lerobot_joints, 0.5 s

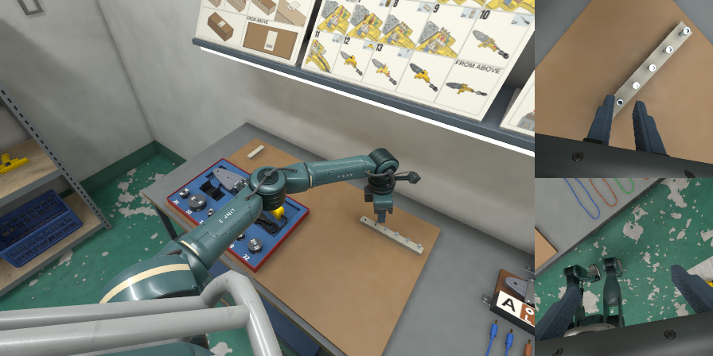R joints -16 135 41 95 -44 100 -148, 382 -293 1158, 0 0 -100, 0 -100 0, 110. L joints 92 26 -95 42 -80 77 -23, 667 255 886, 17 -14 -97, -62 -79 1, 24. Torso joints 309. Base. Camera 152 -43 1561, 30 64 -71, 89 -46 -4
{"right_j1.pos": -15.6, "right_j2.pos": 135.4, "right_j3.pos": 40.6, "right_j4.pos": 95.4, "right_j5.pos": -44.3, "right_j6.pos": 99.8, "right_j7.pos": -147.6, "right_grip.pos": 100, "left_j1.pos": 92.3, "left_j2.pos": 26.3, "left_j3.pos": -95.0, "left_j4.pos": 42.3, "left_j5.pos": -80.4, "left_j6.pos": 77.0, "left_j7.pos": -22.9, "left_grip.pos": 21, "t1.pos": 309.1, "forward.pos": 0.0, "left.pos": 0.0, "turn_left.pos": 0.0}

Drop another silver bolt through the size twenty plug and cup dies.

{"right_j1.pos": -15.6, "right_j2.pos": 135.4, "right_j3.pos": 40.6, "right_j4.pos": 95.4, "right_j5.pos": -44.3, "right_j6.pos": 99.8, "right_j7.pos": -147.6, "right_grip.pos": 100, "left_j1.pos": 91.3, "left_j2.pos": 25.8, "left_j3.pos": -95.1, "left_j4.pos": 41.3, "left_j5.pos": -80.7, "left_j6.pos": 75.8, "left_j7.pos": -23.4, "left_grip.pos": 21, "t1.pos": 309.0, "forward.pos": 0.0, "left.pos": 0.0, "turn_left.pos": 0.0}
